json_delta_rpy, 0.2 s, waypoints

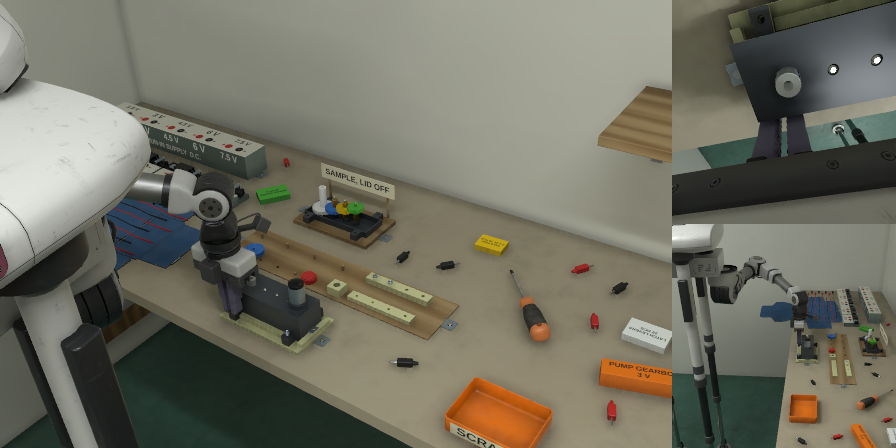R 584 47 39, 0 -1 -100, -13 -99 1, 8. Camera -229 -677 892, 72 44 -55, 49 -87 -6

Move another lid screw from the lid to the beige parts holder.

{"arm": {"position": {"x": 0.1, "y": 0.5, "z": 14.6}, "rotation": {"roll": 0.1, "pitch": 0.0, "yaw": 0.0}, "grip": 0.05}}
